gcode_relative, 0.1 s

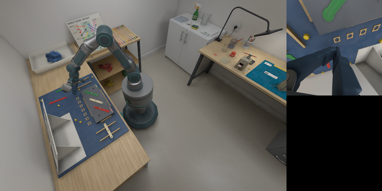R 562 -173 911, 45 9 -89, 45 84 31, 0. Base. Camera 399 710 1778, -31 -47 -83, -82 58 -2

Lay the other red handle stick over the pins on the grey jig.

G91 G1 X19.1 Y-12.5 Z-1.2 A-1.4 B-3.3 C3.3 S0.0
